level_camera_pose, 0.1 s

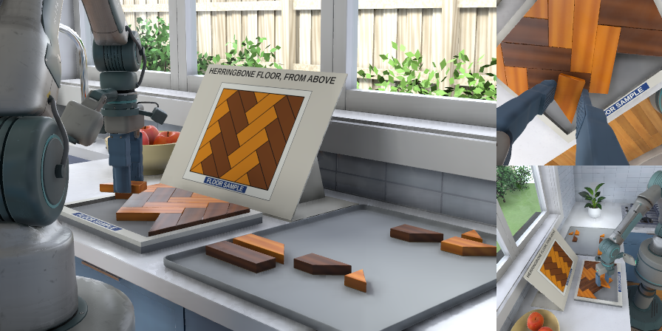R -236 313 1357, 0 100 -2, -26 -1 -97, 39. Base. Camera 379, 0 20 98, 100 1 0
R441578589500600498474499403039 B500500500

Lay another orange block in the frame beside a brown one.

R434580596500600499492499400035
